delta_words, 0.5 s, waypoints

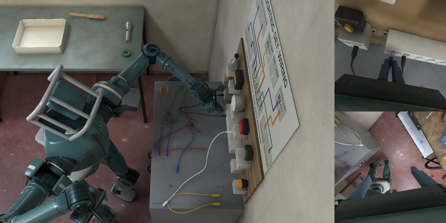R -254 1081 265, 0 100 0, -47 0 -88, 110. L 258 1406 880, 57 82 -3, -3 -2 -100, 11. Base. Camera 2421, -1 85 52, 100 1 0

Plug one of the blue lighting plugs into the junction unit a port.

R right 0 L right 22 down 1 tipaway 0 close 11 B500500500
